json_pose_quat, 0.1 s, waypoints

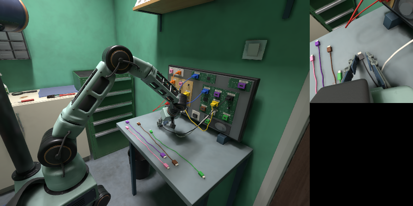R 584 26 25, 23 60 -77, 93 -36 0, 33. Base. Camera -14 -516 488, 65 67 -37, 72 -69 2
{"arm": {"position": [0.584, 0.026, 0.025], "rotation": [0.195, -0.775, -0.532, -0.281], "gripper": 0.033}, "base": [0.000, 0.000, 0.000]}

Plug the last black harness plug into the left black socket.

{"arm": {"position": [0.585, 0.027, 0.026], "gripper": 0.000}, "base": [0.000, 0.000, -0.001]}
